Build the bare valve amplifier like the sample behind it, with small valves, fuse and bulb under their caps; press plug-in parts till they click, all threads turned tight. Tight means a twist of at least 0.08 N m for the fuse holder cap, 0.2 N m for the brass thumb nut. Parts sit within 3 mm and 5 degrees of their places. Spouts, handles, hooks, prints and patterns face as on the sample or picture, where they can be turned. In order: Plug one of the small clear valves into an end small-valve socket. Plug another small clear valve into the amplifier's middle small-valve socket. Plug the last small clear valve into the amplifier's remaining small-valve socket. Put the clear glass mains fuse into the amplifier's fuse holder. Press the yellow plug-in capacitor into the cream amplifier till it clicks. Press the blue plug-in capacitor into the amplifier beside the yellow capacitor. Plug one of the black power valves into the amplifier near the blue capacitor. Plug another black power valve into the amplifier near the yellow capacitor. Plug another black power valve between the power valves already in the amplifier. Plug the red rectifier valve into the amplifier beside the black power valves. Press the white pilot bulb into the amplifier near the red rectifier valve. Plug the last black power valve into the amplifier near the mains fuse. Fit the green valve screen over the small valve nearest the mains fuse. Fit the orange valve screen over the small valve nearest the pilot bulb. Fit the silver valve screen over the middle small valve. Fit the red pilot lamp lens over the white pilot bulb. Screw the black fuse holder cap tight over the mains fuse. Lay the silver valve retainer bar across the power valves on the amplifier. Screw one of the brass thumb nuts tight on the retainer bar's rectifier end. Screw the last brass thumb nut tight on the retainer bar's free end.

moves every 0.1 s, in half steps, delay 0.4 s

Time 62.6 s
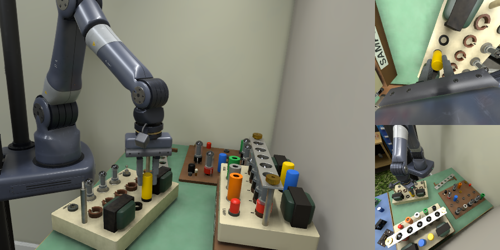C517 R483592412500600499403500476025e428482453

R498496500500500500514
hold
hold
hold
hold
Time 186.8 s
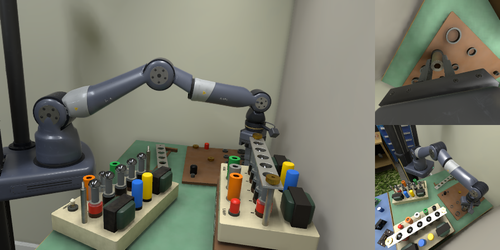C517 R565605479500600500434500425027e481529478

R496506499498498500500
R498504500498490500500
R498502500500484500500
R498502500500478500500
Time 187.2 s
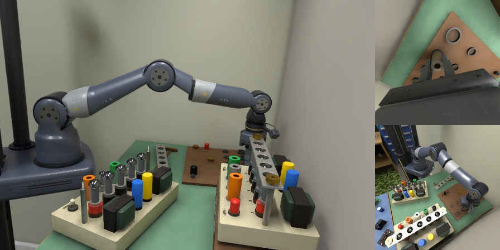C517 R565606479500600501434500425027e482530477

R498502500500478500500
R498498502500484500500
R496494501
R496490499500496500500
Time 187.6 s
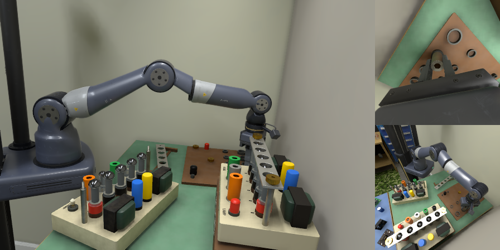C517 R565606479500600500439500421027e482530477

R498486498500500500500
hold
hold
hold
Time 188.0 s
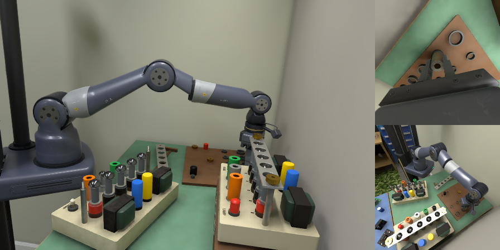C517 R565606479500600500446500416027e482530478

R496500499
R496504499
R496504501
hold
R498498502
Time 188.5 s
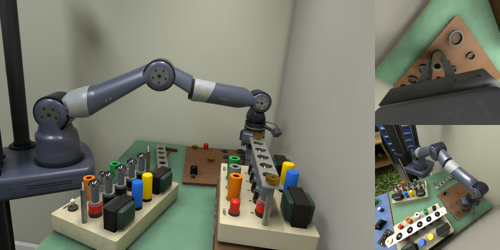C517 R565605479500600500446500416027e482529478

hold
R498500500500500498510
R498500500500500498506
hold
hold
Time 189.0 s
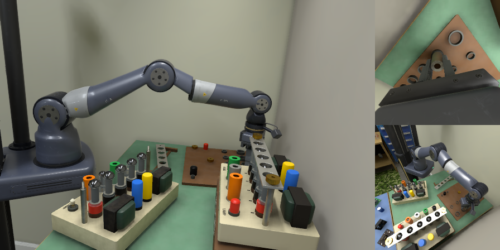C517 R565606479499600500446500416027e482530477

R498498500500506500500
R498498500500540500500
R500498498500576500500
R500498498500590500500
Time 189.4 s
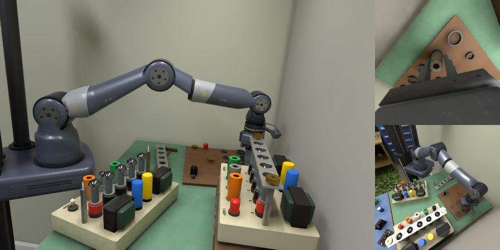C517 R565606479500600500446500416033e482529477

R498500500500586500500
R498512500500556500500
R498524500
R498524500
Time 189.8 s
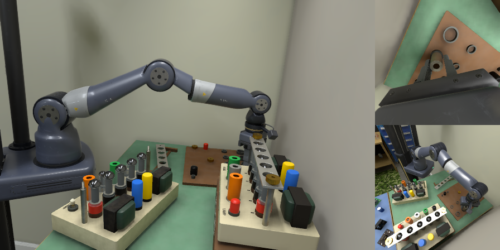C517 R565606479500600500424500435033e482530477

R498514500
R498506500
hold
hold
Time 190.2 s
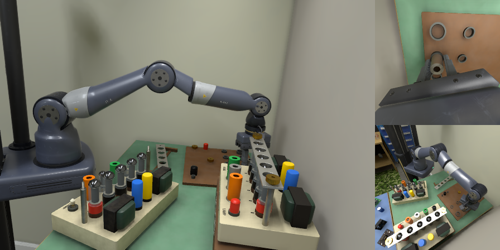C517 R565609479500600500404500472033e482531477

R498500500500500500467
hold
hold
hold
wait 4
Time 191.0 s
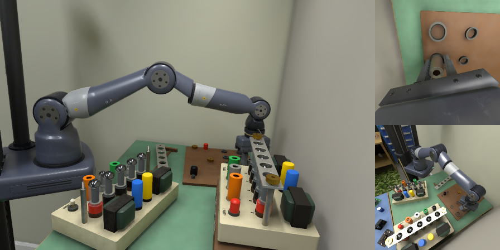C517 R565611479500600500404500472033e483532477

hold
R498504500
R498504500501500494500
R498502500504500482500
R496502499508500475500
R500500500511500465500
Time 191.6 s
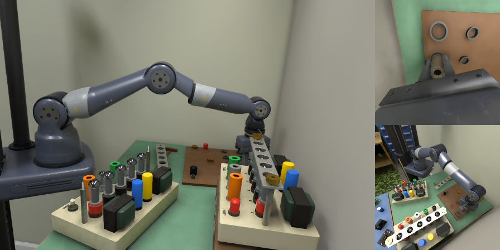C517 R565611479500600500404500472027e483532477

R502500500511500465500
hold
hold
hold
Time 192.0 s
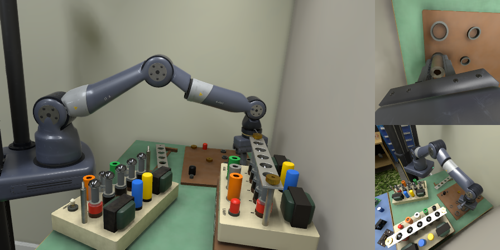C517 R565611479507600502404507472030e480526477

R502502502501500496504
R499502504497500506500
R497498504496500514500
R496492501496500516500
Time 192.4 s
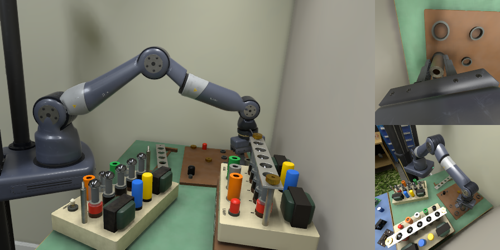C517 R564610479513599504405514473032e477520476

R498476500497500510500
R498460500
R498458500
R498464500
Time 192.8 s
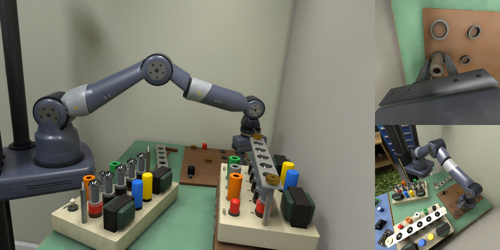C517 R564610479503600500404503472036e480525477

R498480500
hold
hold
hold
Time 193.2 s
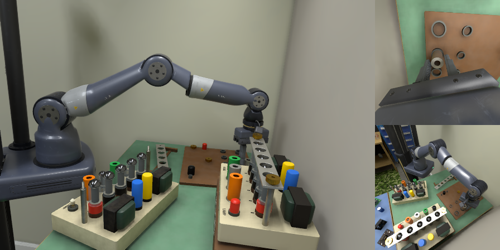C517 R563603479501600499404500472036e480526478

R500498498500500500497
R501498496
hold
R498500498500500500497
hold
R498498500500500500497
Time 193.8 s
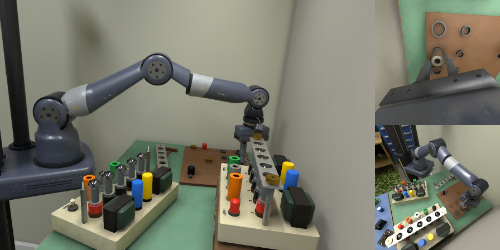C517 R564601479501600499404500472034e480525478

hold
hold
R498496500
R498494500
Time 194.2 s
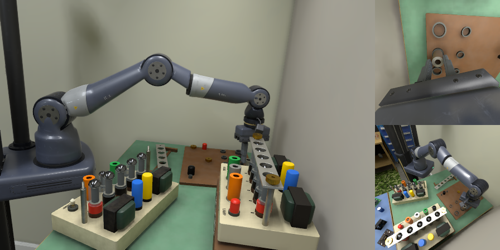C517 R564602479501600499404500472030e480525477

R498494500
R498494500
R498492500
R498492500
R498494500
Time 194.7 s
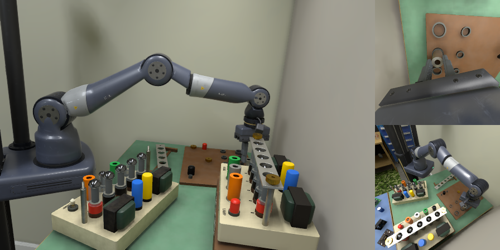C517 R564601479501600499404500472028e480525477

hold
hold
hold
R498494500
